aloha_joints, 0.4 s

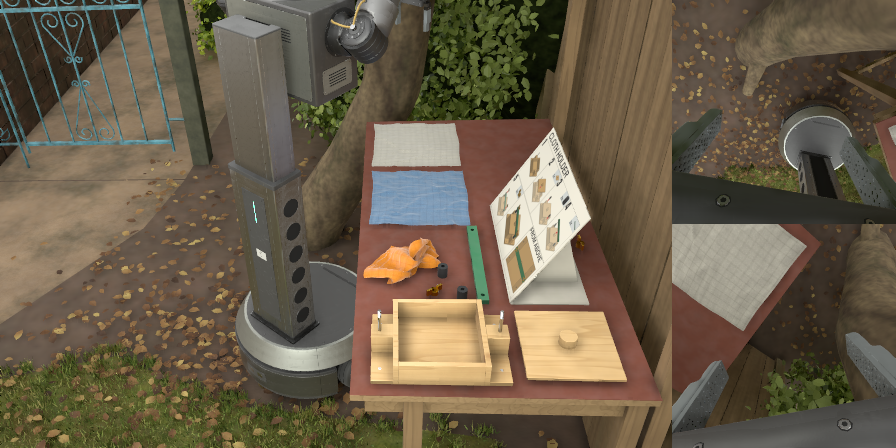R joints 133 -6 -141 90 -34 43 -173, 549 -47 1162, 0 0 -100, 0 100 0, 110. L joints 122 43 -125 103 -73 19 145, 518 364 1115, 0 0 -100, 0 -100 0, 110. Torso joints 824. Base. Camera -1201 -1401 1968, 56 57 -59, 68 -73 -5
[2.129, 0.758, -2.186, 1.793, -1.278, 0.340, 2.532, 1.00, 2.320, -0.101, -2.457, 1.562, -0.597, 0.752, -3.012, 1.00, 0.824, 0.000, 0.000, 0.000]

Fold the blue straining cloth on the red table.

[2.128, 0.757, -2.186, 1.792, -1.278, 0.340, 2.533, 1.00, 2.320, -0.100, -2.458, 1.563, -0.597, 0.751, -3.012, 1.00, 0.824, 0.000, 0.000, -0.038]
